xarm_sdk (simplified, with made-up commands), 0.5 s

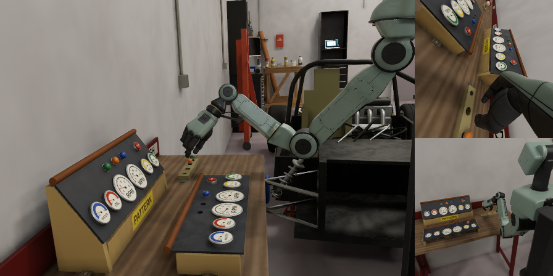R 751 -132 90, 42 -26 -87, 53 85 0, 17, tips 19 30 148, 20 82 150, 8 52 90, -14 48 79. Base. Camera 629 1192 450, 5 -97 -23, -100 -3 -5
arm.set_servo_cartesian([751.3, -132.5, 90.0, -179.9, 29.6, 148.1])
arm.set_gripper_position(128)
arm.move_thumb(19.3, 30.5, 148.4)
arm.move_index(20.3, 81.9, 150.4)
arm.move_middle(8.3, 52.0, 89.7)
arm.move_ring(-13.7, 48.1, 79.2)
base.move(0.0, 0.0, 0.0)

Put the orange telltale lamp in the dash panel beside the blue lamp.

arm.set_servo_cartesian([765.2, -196.2, 76.5, -179.8, 30.0, 146.1])
arm.set_gripper_position(131)
arm.move_thumb(19.5, 30.8, 148.5)
arm.move_index(19.8, 81.9, 150.1)
arm.move_middle(8.3, 52.6, 89.1)
arm.move_ring(-13.7, 48.1, 78.8)
base.move(-0.1, 0.0, 0.0)
